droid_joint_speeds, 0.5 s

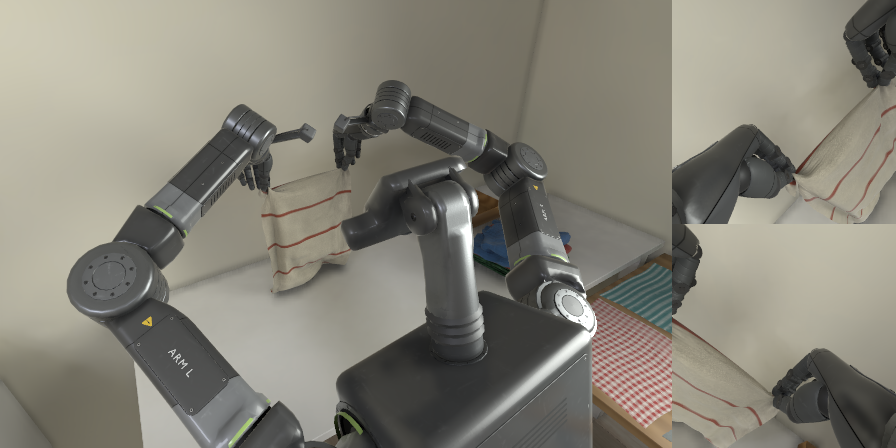R joints 133 41 -77 92 72 -87 50, 617 -188 325, 25 0 -97, 97 1 25, 0, tips 16 41 125, 23 52 126, 7 50 126, -13 47 122, -28 49 109. L joints 135 21 -82 80 79 -74 45, 632 14 325, 24 -8 -97, -92 31 -25, 0, tips 13 -44 124, 21 -50 126, 5 -51 126, -12 -47 122, -28 -49 109. Torso joints 116. Base. Camera -106 288 675, 73 -45 -51, -55 -84 -5

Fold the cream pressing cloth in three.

[-0.02, 0.17, -0.05, 0.42, 0.13, -0.10, 0.25, 1.00, 0.000, 0.000, 0.000, 0.000, 0.000, 0.000, 0.000, 0.000, 0.000, 0.000, 0.000, 0.000, 0.000, 0.000, 0.000, -0.04, 0.14, -0.02, 0.44, 0.03, -0.13, 0.28, 1.00, 0.000, 0.000, 0.000, 0.000, 0.000, 0.000, 0.000, 0.000, 0.000, 0.000, 0.000, 0.000, 0.000, 0.000, 0.000, 0.000, 0.000, 0.000, 0.000]
